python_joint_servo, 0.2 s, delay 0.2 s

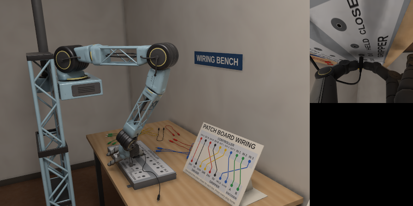R joints 48 84 0 129 -81 -41 -142, 320 -32 65, 26 67 -70, -94 33 -4, 8, tips 0 -18 158, 30 124 157, 0 14 160, -30 124 157. Torso joints 822. Base. Camera -149 -1488 765, 39 89 -24, 91 -41 -5
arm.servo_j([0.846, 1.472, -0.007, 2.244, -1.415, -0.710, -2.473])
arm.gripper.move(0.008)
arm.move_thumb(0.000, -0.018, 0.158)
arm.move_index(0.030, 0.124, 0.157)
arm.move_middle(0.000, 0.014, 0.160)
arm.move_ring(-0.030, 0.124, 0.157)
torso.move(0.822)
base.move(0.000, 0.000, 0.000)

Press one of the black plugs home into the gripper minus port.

arm.servo_j([0.845, 1.489, -0.007, 2.226, -1.415, -0.711, -2.471])
arm.gripper.move(0.000)
arm.move_thumb(0.000, 0.002, 0.146)
arm.move_index(0.030, 0.111, 0.167)
arm.move_middle(0.000, -0.014, 0.140)
arm.move_ring(-0.030, 0.112, 0.167)
